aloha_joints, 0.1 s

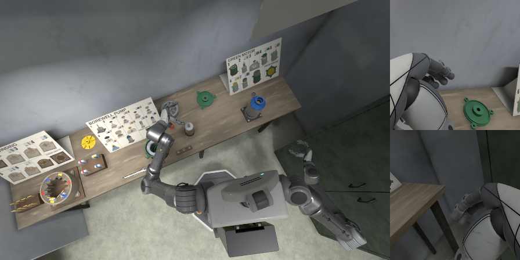R joints -55 50 1 116 -56 -15 171, 307 -493 78, 65 41 -64, 53 -85 0, 65, tips 12 10 134, 26 92 136, 7 92 135, -11 44 71. L joints 10 36 1 138 47 -77 71, 556 237 291, 19 -74 -65, -97 -26 1, 104, tips 8 15 130, 25 -117 132, 7 -117 133, -12 -118 128. Torso joints 812. Base. Camera 109 187 1436, 28 -2 -96, -12 -99 -1
[0.176, 0.626, 0.017, 2.411, 0.814, -1.344, 1.231, 1.00, 0.008, 0.015, 0.130, 0.025, -0.117, 0.132, 0.007, -0.117, 0.133, -0.012, -0.118, 0.128, -0.953, 0.877, 0.015, 2.025, -0.975, -0.258, 2.985, 0.63, 0.012, 0.010, 0.134, 0.026, 0.092, 0.136, 0.007, 0.092, 0.135, -0.011, 0.044, 0.071, 0.812, 0.000, 0.000, 0.000]

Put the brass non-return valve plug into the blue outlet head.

[0.174, 0.626, 0.020, 2.410, 0.817, -1.342, 1.230, 1.00, 0.008, 0.015, 0.130, 0.025, -0.118, 0.132, 0.007, -0.117, 0.133, -0.012, -0.117, 0.129, -0.954, 0.879, 0.012, 2.028, -0.974, -0.263, 2.984, 0.63, 0.012, 0.009, 0.134, 0.026, 0.092, 0.135, 0.007, 0.092, 0.136, -0.011, 0.044, 0.071, 0.812, -0.003, 0.014, 0.091]
